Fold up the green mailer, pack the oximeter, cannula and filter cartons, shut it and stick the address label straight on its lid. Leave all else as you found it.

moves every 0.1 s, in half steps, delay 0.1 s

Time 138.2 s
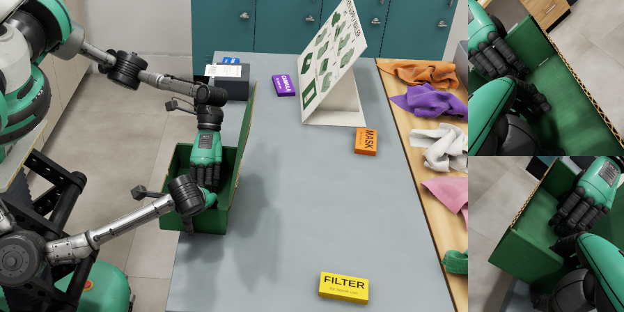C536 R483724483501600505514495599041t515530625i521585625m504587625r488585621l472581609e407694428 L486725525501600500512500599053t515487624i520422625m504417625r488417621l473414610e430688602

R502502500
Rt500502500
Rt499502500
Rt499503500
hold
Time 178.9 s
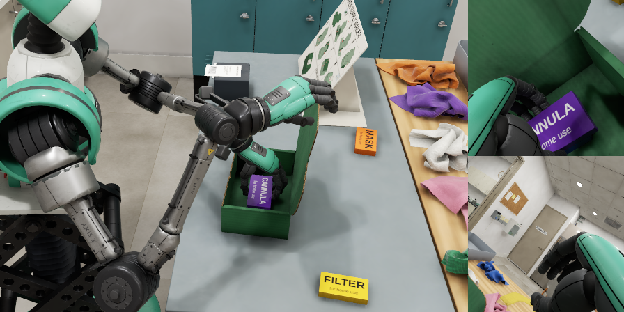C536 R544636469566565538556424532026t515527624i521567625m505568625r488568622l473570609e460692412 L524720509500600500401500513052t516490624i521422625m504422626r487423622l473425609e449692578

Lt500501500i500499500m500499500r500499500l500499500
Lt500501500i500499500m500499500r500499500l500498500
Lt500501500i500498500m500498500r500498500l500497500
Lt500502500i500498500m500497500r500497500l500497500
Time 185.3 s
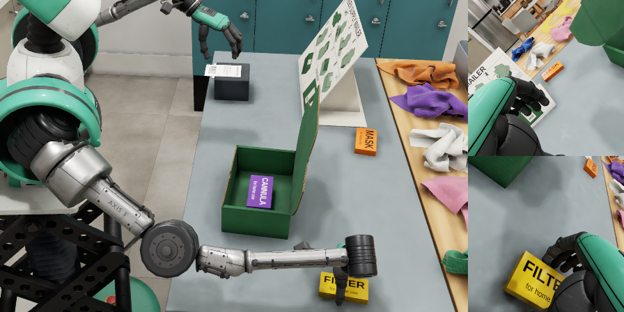C536 R563725442500600500520500598065t515507624i521585625m504587626r488587622l472588609e479676419 L496673602520598494407521530069t515495625i521411625m504411626r487411622l473409608e391669625

Rt500504500i500495500m500495500r500495500l500495500
Rt500504500i500495500m500495500r500495500l500494500
Rt500504500i500495500m500495500r500495500
Rt500499500i500501500m500494500r500495500l500495500
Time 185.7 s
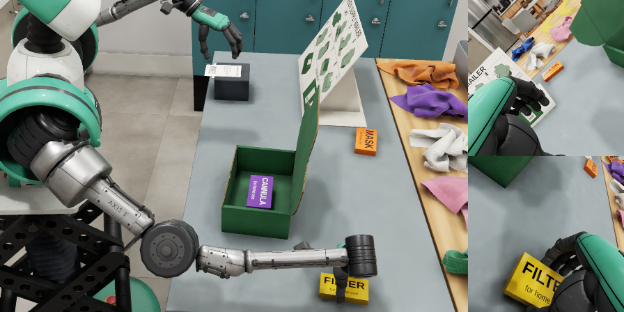C536 R563725442500600500520500598054t515511624i521580625m504581626r488581622l472581609e479676419 L496673602520598494407521530069t515495625i521411625m504411626r487411622l473409608e391669625

Rt500501500i500499500m500499500r500494500l500496500
Rt500507500i500497500r500499500
Rt500515499i500494499m500499499r500499500
Rt500517498i500493499m500497499r500497499
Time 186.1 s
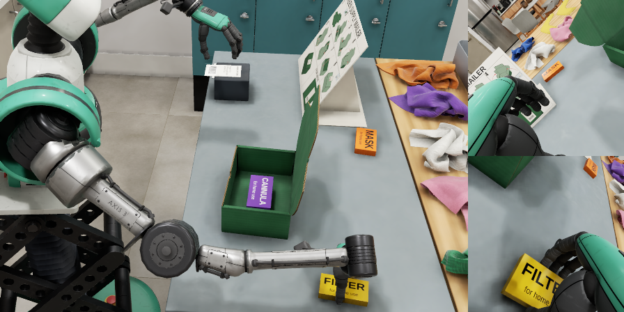C536 R563725442500600500520500598054t515509625i521578625m504578626r487577622l473576609e479676419 L496673602520598494407521530069t515495625i521411625m504411626r487411622l473409608e391669625

Rt500515498m500496499
Rt500515498i499491499m500494499l500498500
Ri499490499
hold
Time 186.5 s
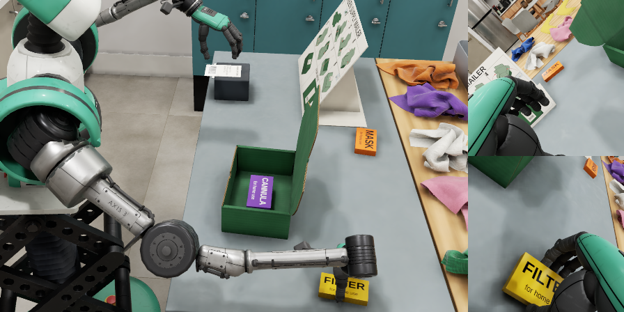C536 R563725442500600500520500598051t516512624i521578625m504578625r487577622l473575609e479676419 L496673602520598494407521530069t515495625i521411625m504411626r487411622l473409608e391669625

Ri500491499
R500488500
R500470500
R500446500
R500424500
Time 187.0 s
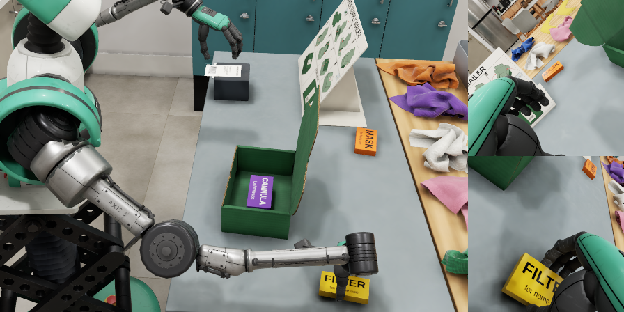C536 R563722442500600500520500598050t516512624i521577625m504577625r487577622l473574609e479675418 L496673602520598494407521530069t515495625i521411625m504411626r487411622l473409608e391669625

R498408500
R494400501
R479400502500504500500
R457408501500512502500
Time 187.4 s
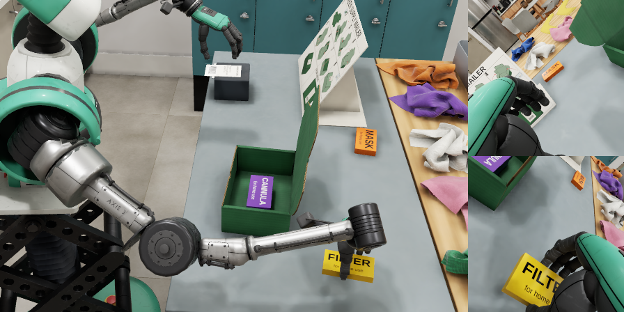C536 R563704443501600500520500598050t516512624i521577625m504577625r487577622l473574609e480671416 L496673602520598494407521530069t515495625i521411625m504411626r487411622l473409608e391669625

R438418503500518502500e459506444
R425424505500520500500
R419426506502520500500
R419426506502522500500
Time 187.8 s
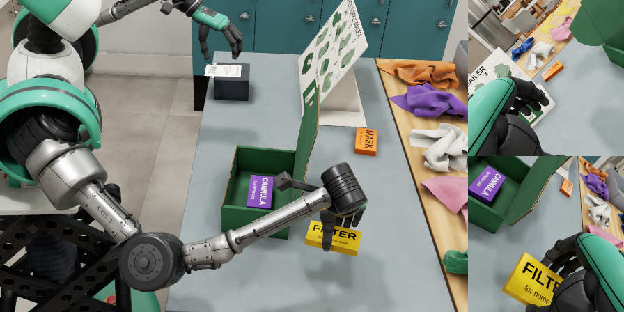C536 R551686443501600499531501595050t516512624i521577625m504577625r487577622l473574609e472671405 L496673602520598494407521530069t515495625i521411625m504411626r487411622l473409608e391669625

R423434515502524502500
R429444526502526502500
R435456539502526502500t498515498m500496499
R442468553500530502500
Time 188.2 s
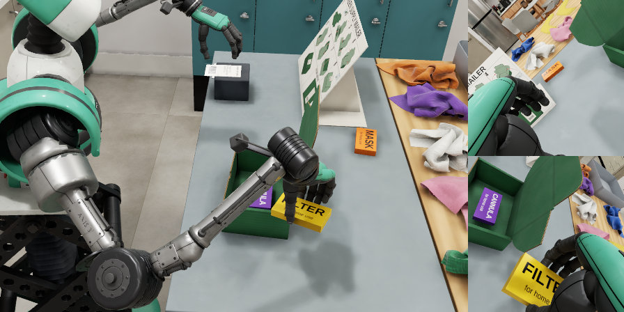C536 R535672446501600500547500588050t516512624i521577625m504577625r487577622l473574609e463670396 L496673602520598494407521530069t515495625i521411625m504411626r487411622l473409608e391669625

R447482569500532500500
R453492580502534500500
R455498587502536500500
R457500589502538500500
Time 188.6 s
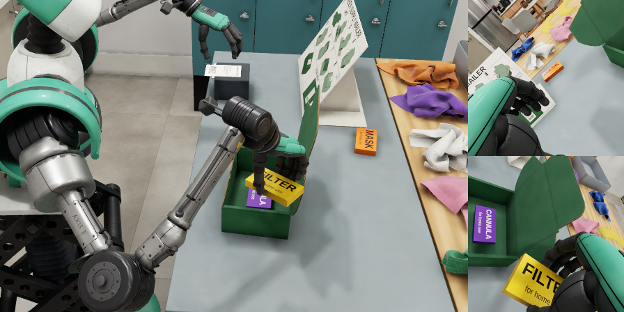C536 R523668460500600499566500575050t514512624i521577625m504577625r487577622l473574609e461670395 L496673602520598494407521530069t515495625i521411625m504411626r487411622l473409608e391669625

R459502589502536500500
R461504590502534500500
R469512590502532500500e553502558
R482522588502530500500t501516498i500492499e551498560
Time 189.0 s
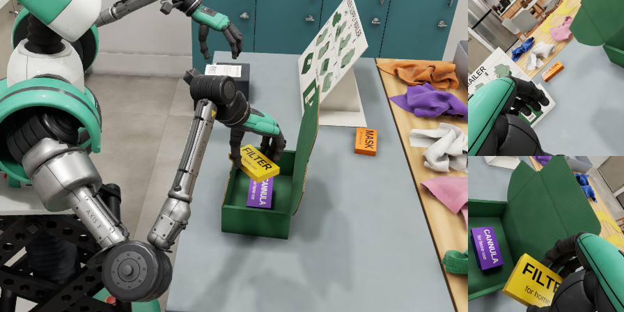C536 R515668479500600500583500556050t514512624i521577625m504577625r487577622l473574609e469671402 L496673602520598494407521530069t515495625i521411625m504411626r487411622l473409608e391669625

R494534587502526500500e545506567
R504546587502524500500e538518573
R515554587502520500500
R519558586500518500500
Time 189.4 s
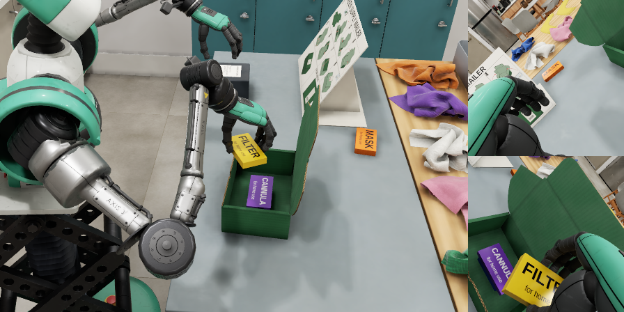C536 R513675497500600500592500538050t515512624i521577625m504577625r487577621l473574609e479673416 L496673602520598494407521530069t515495625i521411625m504411626r487411622l473409608e391669625

R521562584500518500500
R523562586500518498500
R523562586502518498500
R523562586502518500500
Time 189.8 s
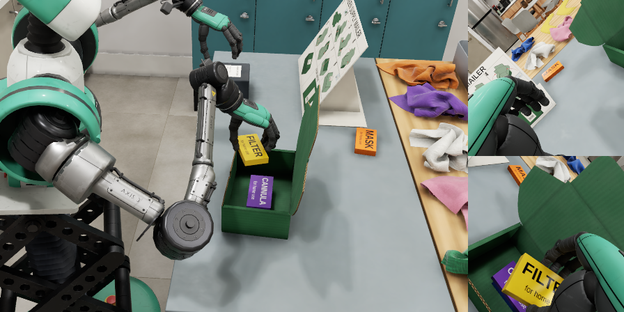C536 R517688516500600500597500525050t515512624i521577625m504577625r487577621l473574609e483678433 L496673602520598494407521530069t515495625i521411625m504411626r487411622l473409608e391669625

R517550565500514500500
R510524533
R503506507502502498500
hold
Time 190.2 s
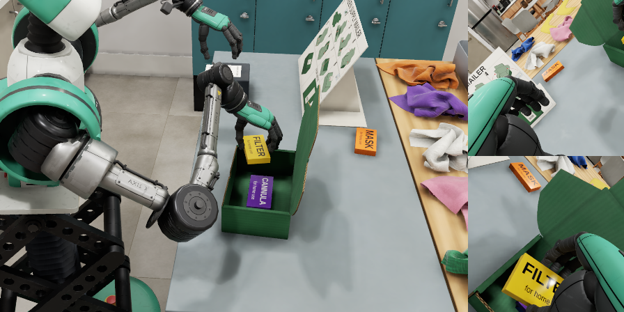C536 R520698529500600499599500516050t515512624i521577625m504577625r487577621l473574609e484680446 L496673602520598494407521530069t515495625i521411625m504411626r487411622l473409608e391669625

hold
B501502495
B502509481
B504517463
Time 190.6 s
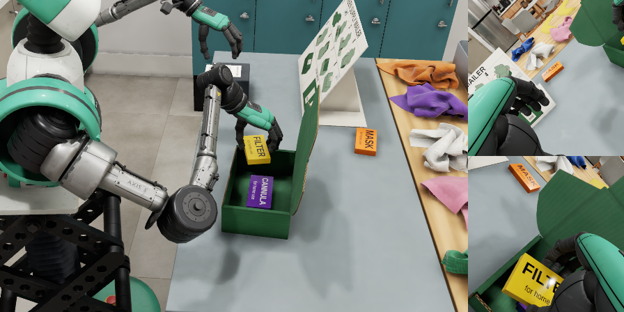C536 R520698529500600501599500515050t515512624i521577625m504577625r487577621l473574609e484680445 L497673601520598494407521530069t515495625i521411625m504411626r487411622l473409608e391669625

R502500502 B505522453
B505521456
B503514470
B502507484
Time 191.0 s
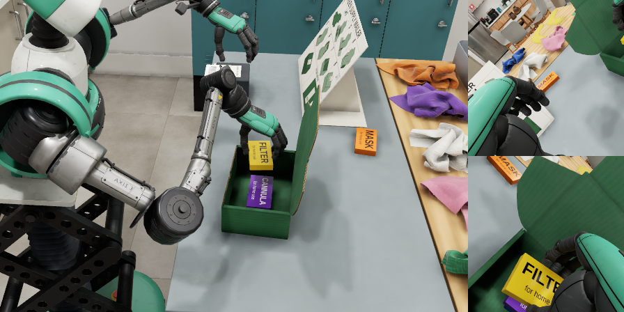C536 R523698523500600500600500503050t515512624i521577625m504577625r487577621l473574609e477680444 L508674598519598491411521541069t515495625i521411625m504411626r487411622l473409608e406669634

R498498494500502500500 B501507483
B501514468
B501521455
B502522455
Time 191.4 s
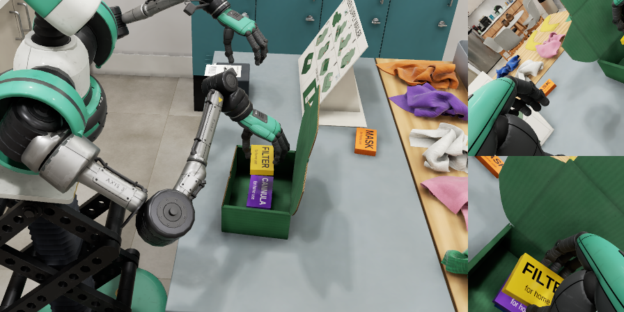C536 R524698517500600501600500496050t515512624i521577625m504577625r487577621l473574609e472680443 L514673593519598491414521547069t515495625i521411625m504411626r487411622l473409608e415669637

B502516467
B501507485
R499498490
hold
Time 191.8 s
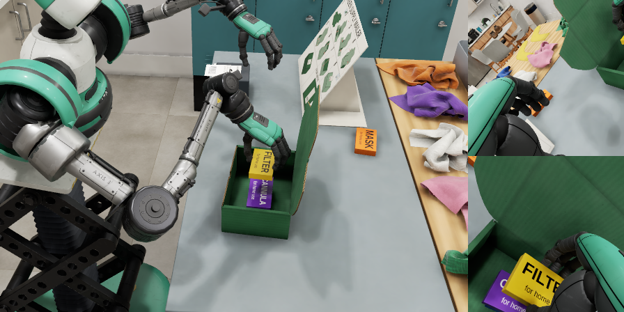C536 R525698514500600500599500486050t515512624i521577625m504577625r487577621l473574609e466680443 L523674590517598488419521555069t515495625i521411625m504411626r487411622l473409608e428669642

hold
hold
hold
hold
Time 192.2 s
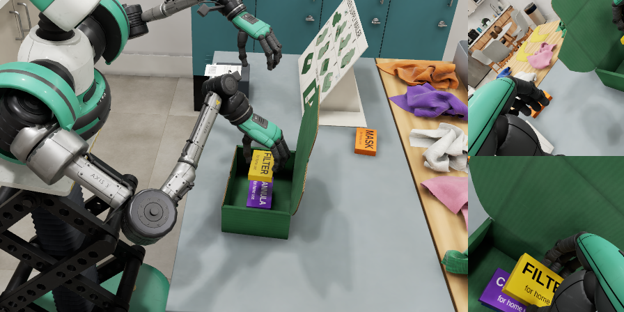C536 R525698512500600500599500486050t515512624i521577625m504577625r487577621l473574609e466680443 L522673589517598488419521555069t515495625i521411625m504411626r487411622l473409608e427669641

Rt499515499
hold
hold
R500506502
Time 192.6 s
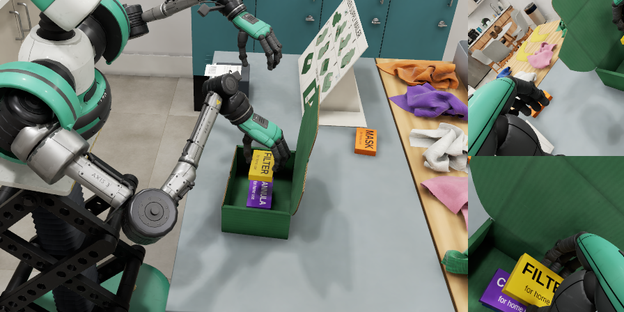C536 R525698512500600500599500486051t515512624i521577625m504577625r487577621l473574609e466680443 L522673589517598488419521555069t515495625i521411625m504411626r487411622l473409608e427669642

R500534502
R502566504
R502572502
R500560500
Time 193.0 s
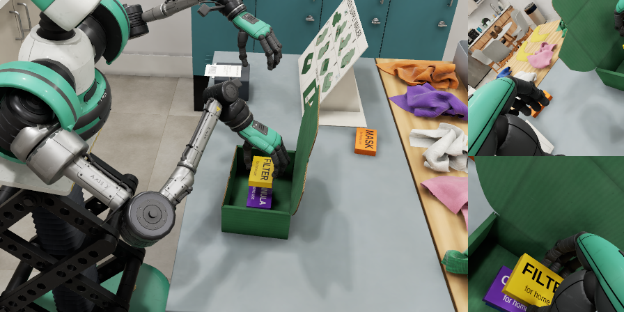C536 R525705513500600500599500486051t515512625i521577625m504577625r487577621l473574609e464683443 L522673589517598488419521555069t515495625i521411625m504411626r487411622l473409608e427669642

R498544500
R498532500
R500516500
R500506498
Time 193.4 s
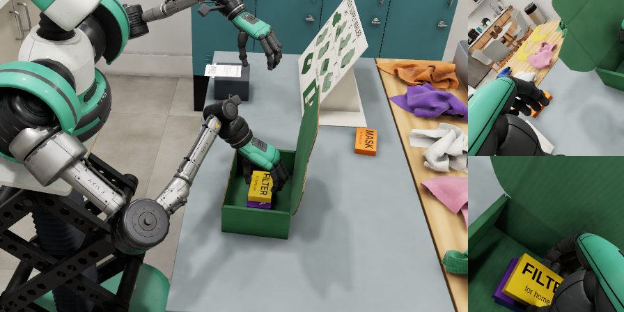C536 R525715513500600500599500486051t515512625i521577625m504577625r487577622l473574609e461687442 L522673589517598488419521555069t515495625i521411625m504411626r487411622l473409608e427669642

hold
hold
R500500500
hold
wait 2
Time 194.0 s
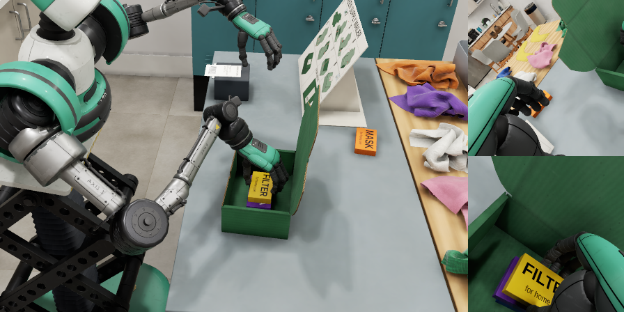C536 R525715513500600500599500486051t515512625i521577625m504577625r487577622l473574609e461687442 L522673589517598488419521555069t515495625i521411625m504411626r487411622l473409608e427669642

R500500500
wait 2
Rt501516498r501498500
Rt501515498
Rt500507500i500496500m500498500r500499500
Rt500499500i499500500m500499500r499500500
Ri500501500m500501500r499501500l500501500
Rt500499500i500502500m500502500r500502500l500502500
Rt500499500i500502500m500503500r500503500l500503500
Rt500497500i500503500m500504500r500504500l500504500
Rt500492500i500510500m500509500r500510500l500513500
Rt500495500i500509500l500513500
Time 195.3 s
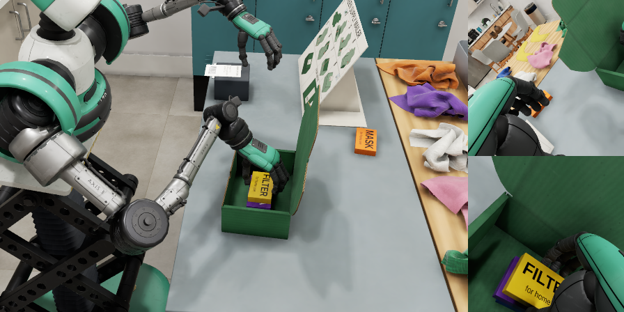C536 R525715513500600500599500486057t515508624i521580625m504581625r487581622l473577609e461687442 L522673589517598488419521555069t515495625i521411625m504411626r487411622l473409608e427669642

Rt500498500
Rl500503499
Rl500501500
hold
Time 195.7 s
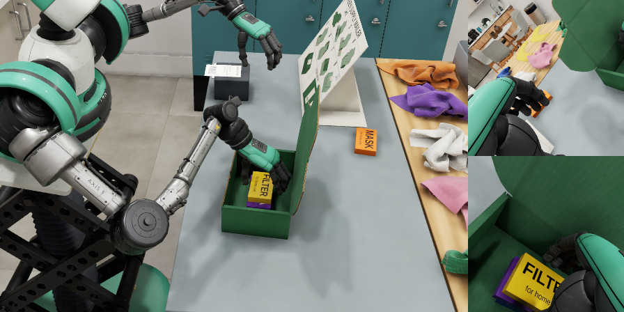C536 R525715513500600500599500486069t515504625i521589626m504588625r487589622l473590609e461687442 L522673589517598488419521555069t515495625i521411625m504411626r487411622l473409608e427669642

hold
R500500500t500497500i500504500m500504500r501504500l500504498 L518510495488492505500t500497500i500503500m500503500r500503500l500504501
R500502500t500495500i500505500m500506500r501505500l500505498 L537518487477486512500t500495500i500502500m500501499r500504500
Rt500496500 L547522484473484514500t501480499i500510500m500505499r500504500
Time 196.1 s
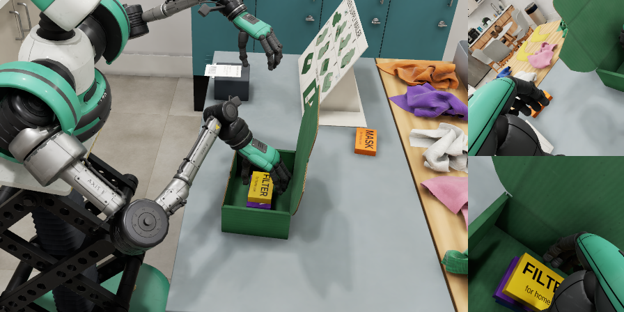C536 R525715513500600500599500486070t515504625i521589626m504589625r487590622l473591609e461687442 L523674589516598486418521553068t515495625i521412625m504411626r487411622l473410609e428669642

Rr500502500l500502500 L547522482473482512500t500498500i500502500m500503500
L545524482471482512500t501486499i500509500m500506500
L543524483471482512500t499508500i500497500m500501500
Rl500501500 L543524485471482512500
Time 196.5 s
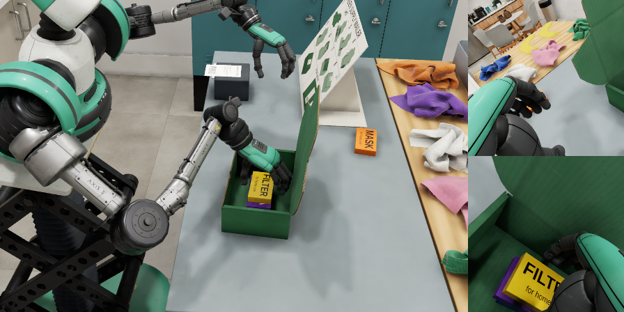C536 R525716513500600500599500486079t515500625i521593626m504594625r488594622l473594607e461687442 L533679585509594468410522538053t515485624i521418626m504416625r487415622l473413609e434669640

L543524485471482512500m500498500
R500502500 L543524485473482512500t500504500
R500506500 L543524483473482512500
R498510500 L543524483473482512500
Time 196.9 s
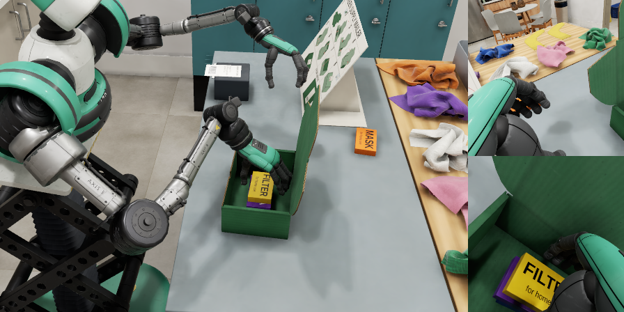C536 R525716513500600500599500486079t515500625i521593626m504594625r488594622l473595607e461687442 L542684581506586450404519521059t515490624i521416625m504416625r487415622l473413609e440676635

R498512500 L543526483473482512500
R498512500 L543526483473482512500
R498514500 L543526483471482512500
R498514500 L541524483471482512500
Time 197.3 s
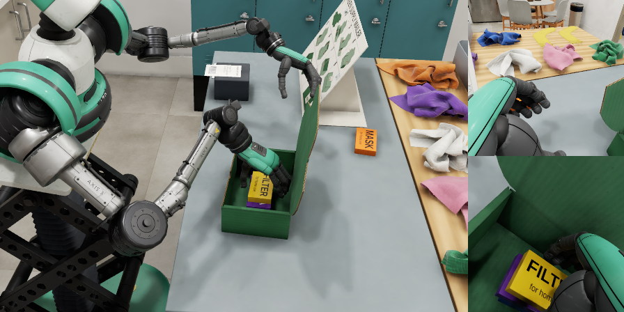C536 R525718513500600500599500486079t515500624i521593626m504594625r488594622l473595607e460688442 L551689577506575434401512506060t515491624i521416625m504416625r487415622l473413609e445682629

R498514498 L541526485473482512500
R498512498 L541526485473482514500
R500512500 L541526483473482514500
R500512500 L541526483473482512500
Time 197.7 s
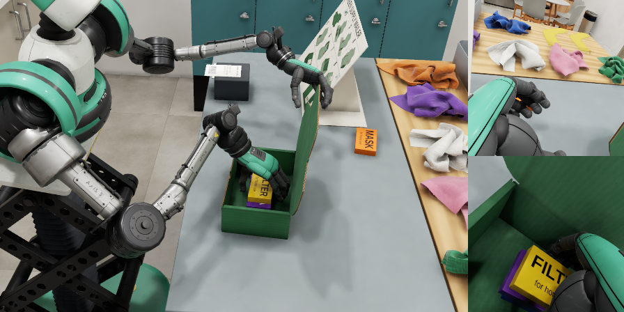C536 R524721513500600500599500486079t515500624i521593626m504594625r488594622l473595607e459689442 L560694573508560421400502491060t515491624i521416625m504416625r487415622l473413609e450687621

R498514500 L543526483473482512500
R498514500 L541526483473482512500
R498512500 L539524483475484512500
R498508500 L523516488485488507500
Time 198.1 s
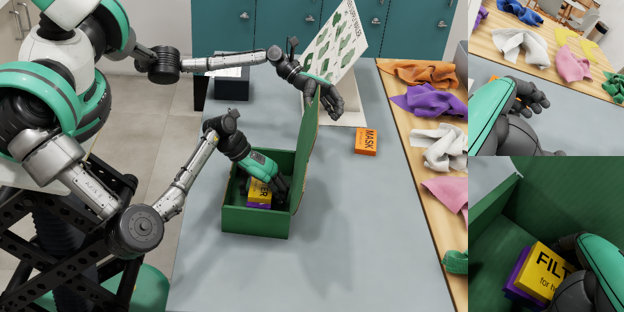C536 R524724513500600500599500486079t515500624i521593626m504594625r488594622l473595607e458690442 L569699568514544411403490480060t515491624i521415625m504416625r487415622l473413609e455690613

hold
hold
L500500502500500500500
L500500500
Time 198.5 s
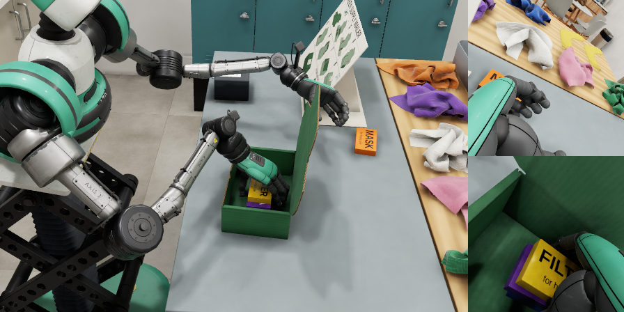C536 R524725513500600500599500486079t515500624i521593626m504594625r488594622l473595607e458690442 L572701567517538409404485475060t515491624i521415625m504416625r487415622l473413609e456691611

Rm501499500
R500506500
R500512500
R498514500
